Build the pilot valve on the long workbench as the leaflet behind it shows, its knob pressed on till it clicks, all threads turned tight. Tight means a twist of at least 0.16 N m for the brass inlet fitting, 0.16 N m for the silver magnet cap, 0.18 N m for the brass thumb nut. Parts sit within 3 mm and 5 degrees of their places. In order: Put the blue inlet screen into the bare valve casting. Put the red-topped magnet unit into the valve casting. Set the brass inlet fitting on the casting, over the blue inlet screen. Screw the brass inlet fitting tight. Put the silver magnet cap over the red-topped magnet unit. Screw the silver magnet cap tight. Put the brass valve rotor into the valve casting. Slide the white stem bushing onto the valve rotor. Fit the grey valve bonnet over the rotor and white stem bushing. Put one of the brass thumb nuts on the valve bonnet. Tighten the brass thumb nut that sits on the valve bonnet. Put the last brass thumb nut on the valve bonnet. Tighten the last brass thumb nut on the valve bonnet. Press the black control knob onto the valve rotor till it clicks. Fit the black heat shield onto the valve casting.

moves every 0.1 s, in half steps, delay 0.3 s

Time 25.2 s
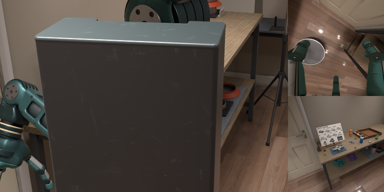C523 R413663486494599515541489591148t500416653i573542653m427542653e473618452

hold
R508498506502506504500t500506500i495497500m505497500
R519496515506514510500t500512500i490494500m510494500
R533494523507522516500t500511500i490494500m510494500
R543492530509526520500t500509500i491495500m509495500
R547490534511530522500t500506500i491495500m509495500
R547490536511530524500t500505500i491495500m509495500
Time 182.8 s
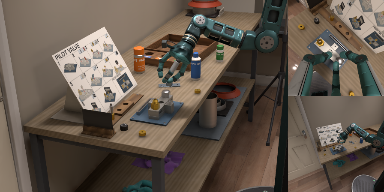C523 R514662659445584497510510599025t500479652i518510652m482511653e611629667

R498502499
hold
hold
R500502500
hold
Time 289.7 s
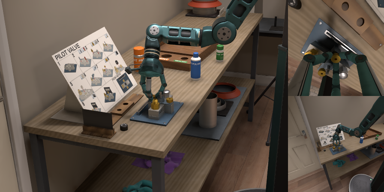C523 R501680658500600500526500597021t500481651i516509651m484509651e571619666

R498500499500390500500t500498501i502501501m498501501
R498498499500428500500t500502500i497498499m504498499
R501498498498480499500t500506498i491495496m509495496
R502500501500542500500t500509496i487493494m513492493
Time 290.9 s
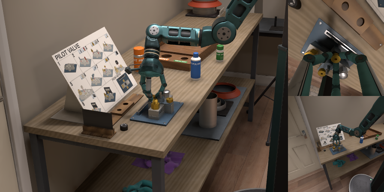C523 R501680658501600500527500596022t500480651i516509651m484509651e570619666

R498500499500392500500t500497501i502501501m500500501
R498498499500430500500t500501500i497498499m503498499
R500498500500478500500t500506498i492495496m509495496
R500500500500540500500t500510496i488493494m513493493
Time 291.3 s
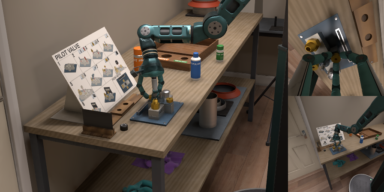C523 R501680658500600500478500598024t500479651i518510651m483510651e562613667

R500500500500588500500
R501498498500612500500t500503499i494497498m507496497
R501498498500610500500t500504498i494497497m508496496
R501498498499572502500t500505498i492496497m509495496
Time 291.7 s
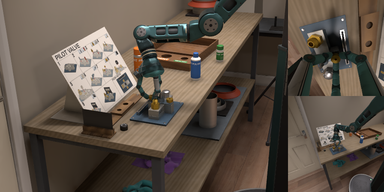C523 R501680658500600500467500594020t500481651i515509650m484509651e558610667

Rt500507497i490495495m511494494
Ri490494495
R498498499500500500500
hold
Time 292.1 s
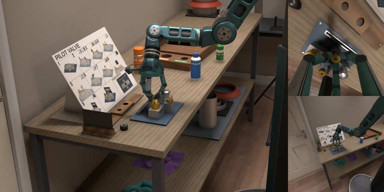C523 R501680658500600500528500596020t500481651i516509651m484509651e571619666

hold
Rt500505498i493496496m508495496
R501498498500492500500t500502499i497499499m503498499
R500498500500454500500t500499500i501500500m499500500
R500500500500412500500t500499500
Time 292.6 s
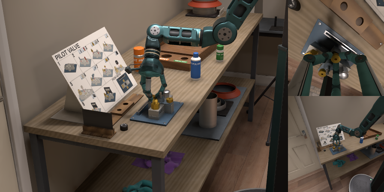C523 R501680658500600500528500596020t500481651i515509651m484509651e571619666

R500500500500388500500
R501500498501392498500t500499501
R501498498501430498500t500503499i495497498m506497498
R501498498498480499500t500508497i490494495m511494495
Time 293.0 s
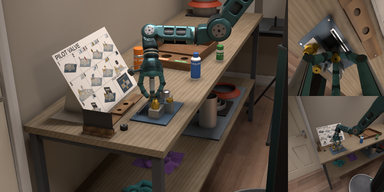C523 R501680658499600500488500599023t500479651i517510651m483510652e566616667

R500500500500540500500t500509496i488493494m513492493
R500500500500588500500t500506497i490494495m511494494
R500498500500612500500m511494495
R500498500499610502500t500504499i493496497m508495497
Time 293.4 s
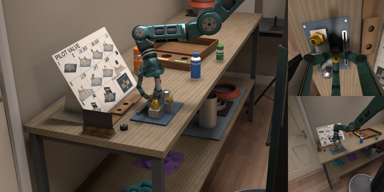C523 R501680658500600500453500588020t500481651i516509651m484509651e557609667

R498498499499570502500t500502500i497499499m503498499
R500498500500520500500t500499500i501500500m499500500
R500500500500458500500
R500500500500414500500
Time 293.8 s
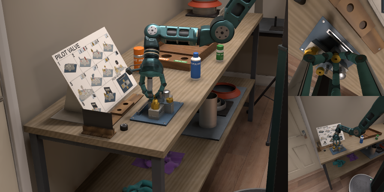C523 R501680658500600500523500597021t500481651i516509651m484509652e569618667

R498500499500390500500
R498500499500390500500t500497501i501501501m499500500
R501500498500428500500t500502500i496498499m505497498
R501498498500480500500t500506498i491495496m510494495
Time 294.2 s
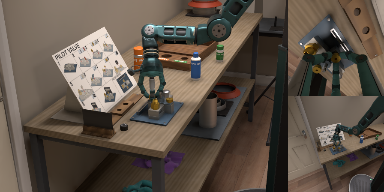C523 R501680658500600500489500599023t500479651i517510651m483510652e566616667

R500500500500542500500t500510496i488493494m513492493
R500500500500588500500t500506498i491495496m511494495
R500498500500612500500t500503498i494497497m508495496
R500498500500608500500t500502499i496497498m506497498
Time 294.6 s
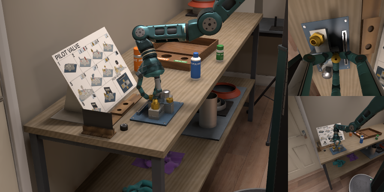C523 R501680658500600500453500588021t500481651i516509651m484509651e557609667

R500498500499570502500t500501499i498499499m502499499
R500498500499520502500t500501500i500500499m499500500
R500500500500460500500t500499500i501500500
R500500500500414500500
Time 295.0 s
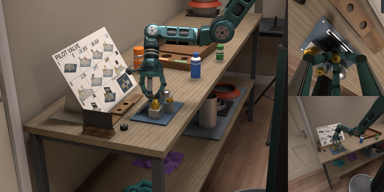C523 R501680658500600500523500597021t500480651i516509651m484509652e569618667

R500500500500388500500
R500500497500390500500t500500501i502501501m500500501
R501498498500430497500i499499500m502499500
R501498498500480497500t500504499i494496498m507496497
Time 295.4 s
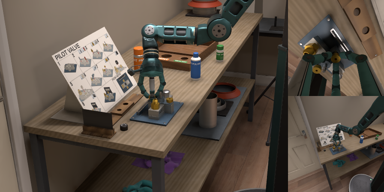C523 R501680658499600500489500599024t500479651i517510651m483510652e566616667

R500500500500540500500t500508496i488493494m512493493
R500500500502588501500t500506497i490494495m510494494
R502498501500612500500t500503498i494496497m508496496
R500498500499608502500t500502499i495497498m505497498
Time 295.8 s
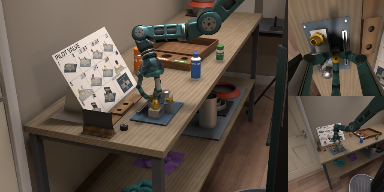C523 R501680658500600500451500587023t500480652i517510651m483510652e556609667

R500498500499570502500t500501499i498499499m502499499
R500498500499522502500t500501500i501500500m499500500
R500500500500460500500t500499500
R500500500500412500500
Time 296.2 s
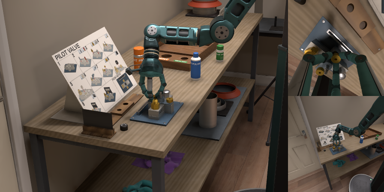C523 R501680658500600500523500597021t500480651i516509651m484509652e569618667

R500500500500388500500
R498498499500392500500t500500502i502501501m500500501
R501498498500430500500t500500501i498499500m502499500
R501498498500480500500t500504498i493496497m507496497
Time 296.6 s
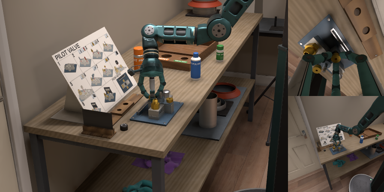C523 R501680658500600500488500599024t500479651i517510652m483510652e566616667

R500500500500540500500t500508496i488493494m512493494
R500500500500588500500t500503498i494496497m507496497
R502498501500612500500t500503499i494496497m507496496
R500498500500608500500t500505499i492496497m509495496
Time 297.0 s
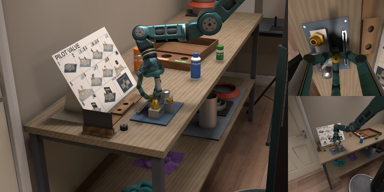C523 R501680658500600500451500587023t500480652i516510652m483510652e557609667

R501498498498572499500t500506498i491495496m510494495
R501498498499530502500t500507497i489494495m511494495
Rt500504498i492496496m508496496
hold
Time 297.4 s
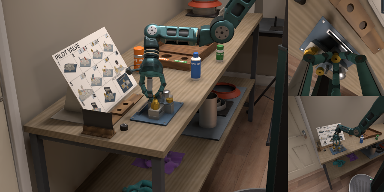C523 R501680658500600500515499599021t500480651i516509651m484509652e569618667

hold
hold
hold
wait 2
Rt500502499i496498498m504498498
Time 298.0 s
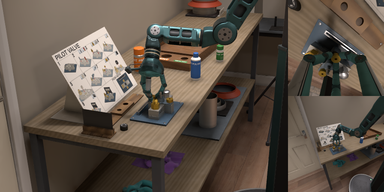C523 R501680658500600500528500596021t500480651i516509652m484509652e571619666

R501498498500492500500t500501500i500500501m501500500
R500498500500454500500t500499500i501500500m499500500
R500498500501412498500t500498500i501501500m499501500
R500500500500390500500
R498500499500392500500t500501501
R501500498498430499500t500502500i495497498m504498499
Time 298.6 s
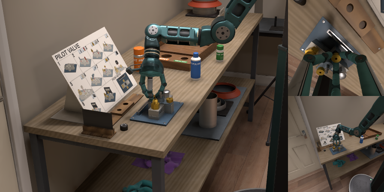C523 R501680658500600500508500600023t500480651i517510652m483510652e569618667

R501498498500478497500t500506498i490494496m509495496
R500500500500542500500t500507497i489493495m511493495
R500498500502588501500t500505498i492495496m509495496
R502498501500612500500t500504498
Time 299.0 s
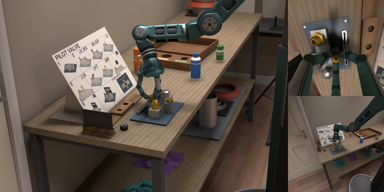C523 R501680658500600500450500587023t500480652i517510652m483510652e557610667

R500498500500608500500i494496497m507496497
R500498500499572502500t500501499i498499499m502499499
R501498498499522502500t500499500i501500500m499500500
R502500501500460500500m499501500
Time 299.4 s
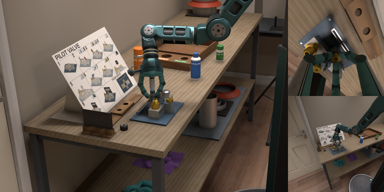C523 R501680658501600500506500600021t500481651i516509652m484509652e565616667

R500500500500412500500t500499500i501500500m499501500
R498500499500388500500t500499500
R498498499500392500500t500500501i501500500
R501498498500430500500t500501500i497498499m503498499
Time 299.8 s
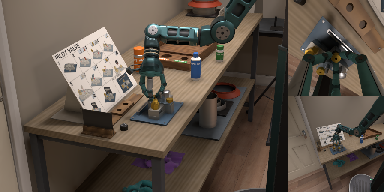C523 R501680658500600500509500600024t500480651i518510652m483510652e569618667

R501498498500478500500t500505498i491495496m508495496
R500500500500540500500t500508497i488493495m512493495
R500500500500588500500t500503499i494496497m507496497
R502498501500612500500t500504499i493496497m508496497
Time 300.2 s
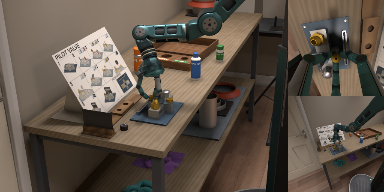C523 R501680658500600500451500587024t500479652i518510652m483510652e557610667

R502498501500610500500t500503498i494497497m506496497
R501500498499572502500t500501499i498499499m502499499
R501500498499522502500t500500499i500500499m499500500
R500500500500458500500t500499500i501500500m499501500
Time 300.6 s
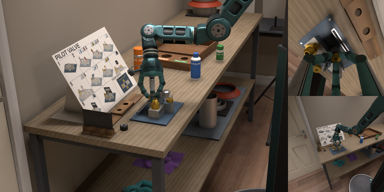C523 R501680658500600501506499600021t500480652i516509652m484509652e565616667

R499500502500412500500t500499500
R499500502500388500500
R498500499500392500500t500500502i501501501
R500498497500430500500t500500501i498499499m502499499
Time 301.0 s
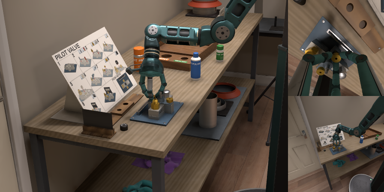C523 R501680658500600500508500600024t500480651i518510652m483510652e569618667

R501498498498480499500t500504499i492496497m507496497
R502498501500540500500t500508496i488493494m512493494
R502498501500588500500t500504498i494496497m507496497
R502498501500612500500t500504498i493496497m508495496
